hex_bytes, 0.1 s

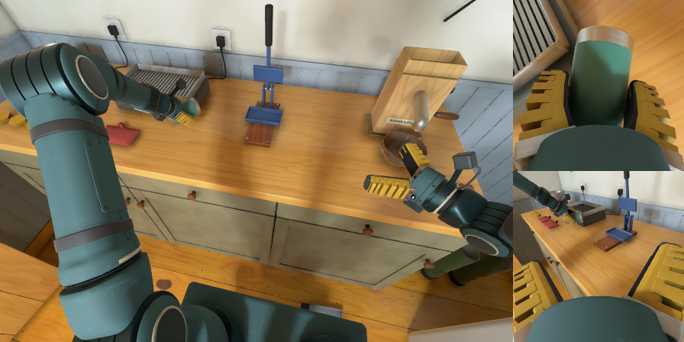R 265 378 314, -63 7 77, 77 -6 64, 87. L -266 541 691, 22 73 65, 60 42 -68, 58. Camera 640, 0 79 61, 100 0 0

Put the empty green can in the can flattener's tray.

80080080080080080000A8357F57D98008008005DB
